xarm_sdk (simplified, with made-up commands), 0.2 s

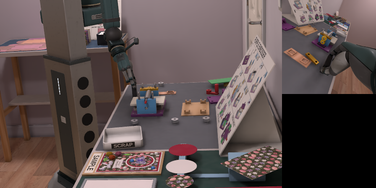R -68 -494 54, 23 -23 -94, -65 -76 3, 24, tips 15 19 124, 15 74 125, 6 43 74. Base. Camera -1170 -2001 591, 57 76 -30, 78 -62 -8
arm.set_servo_cartesian([-67.9, -494.3, 54.4, 178.4, -19.3, -40.3])
arm.set_gripper_position(214)
arm.move_thumb(15.4, 19.5, 124.4)
arm.move_index(14.9, 73.9, 125.4)
arm.move_middle(6.2, 43.4, 73.9)
base.move(0.0, 0.0, 0.0)

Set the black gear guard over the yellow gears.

arm.set_servo_cartesian([-67.9, -494.2, 54.3, 178.4, -19.3, -40.2])
arm.set_gripper_position(64)
arm.move_thumb(16.3, 36.6, 121.2)
arm.move_index(17.4, 57.8, 122.1)
arm.move_middle(6.2, 43.4, 68.8)
